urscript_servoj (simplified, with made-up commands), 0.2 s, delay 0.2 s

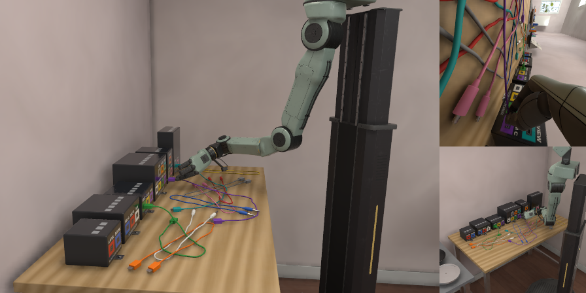R joints 63 13 71 68 -77 -159, 513 -377 51, 78 -36 -52, 45 89 5, 0, tips 19 44 150, 22 62 150, 8 53 80, -14 51 71. Torso joints 731. Base. Camera 862 1182 525, -32 -93 -20, -95 32 1
servoj([1.1001, 0.2201, 1.2365, 1.1924, -1.3468, -2.7820])
rq_move(255)
set_thumb([0.019, 0.044, 0.150])
set_index([0.022, 0.062, 0.150])
set_middle([0.008, 0.053, 0.080])
set_ring([-0.014, 0.051, 0.071])
set_torso([0.731])
set_base([0.000, 0.000, 0.0000])

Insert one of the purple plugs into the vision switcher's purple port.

servoj([1.1086, 0.2399, 1.1866, 1.2319, -1.3642, -2.8215])
set_thumb([0.020, 0.055, 0.147])
set_index([0.023, 0.056, 0.148])
set_middle([0.008, 0.053, 0.081])
